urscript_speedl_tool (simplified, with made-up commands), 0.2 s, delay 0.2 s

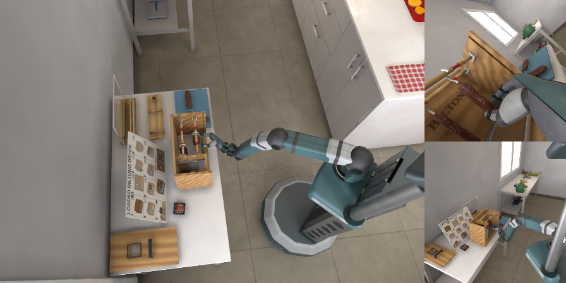R -58 1553 671, -96 -9 -28, -28 1 96, 11, tips 15 32 124, 21 59 125, 4 59 125. Base. Camera 2426, 1 92 40, 100 -1 0

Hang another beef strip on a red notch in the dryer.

speedl(in_tool([0.047, 0.014, 0.028, 0.01, 0.01, -0.07]), a=5)
rq_move(255)
set_thumb([0.000, 0.000, 0.000])
set_index([0.000, 0.000, 0.000])
set_middle([0.000, 0.000, 0.000])
set_base([0.000, 0.000, 0.00])
